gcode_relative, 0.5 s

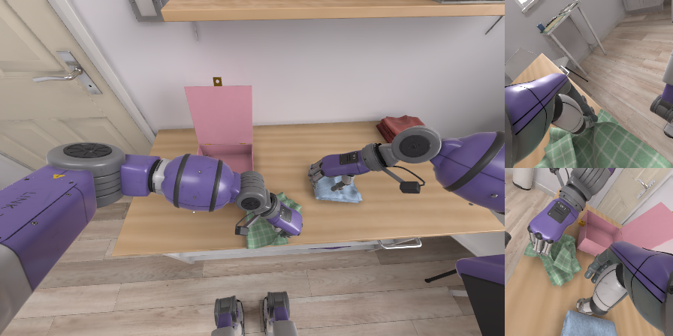R 377 -240 873, 0 0 -100, 35 94 0, 38, tips 15 20 124, 21 74 125, 4 73 126, -13 74 122. L 279 -110 775, 0 0 -100, 35 94 0, 0, tips 12 -44 123, 21 -48 125, 3 -49 126, -12 -47 121. Base. Head -5 55. Camera 156 -6 1309, 57 -5 -82, -9 -100 0

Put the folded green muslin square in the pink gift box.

T2 G91 G1 X0.9 Y9.7 Z33.0 A0.0 B0.4 C3.3 S0.0
